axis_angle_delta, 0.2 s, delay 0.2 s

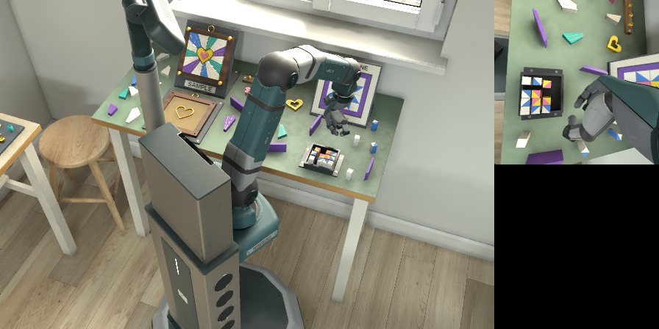R 490 13 849, -13 -59 -80, 16 78 -60, 12, tips 17 24 107, 19 57 108, 7 43 74. Base. Camera -520 -737 2108, 42 51 -75, 76 -64 0

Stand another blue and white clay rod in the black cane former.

position: 7.5 -3.2 -0.2; rotation: -0.01 -0.01 -1.00 45.1; gripper: 0.2; thumb: 0.0 0.8 -0.1; index: 0.0 -0.2 -0.1; middle: 0.0 0.0 0.0
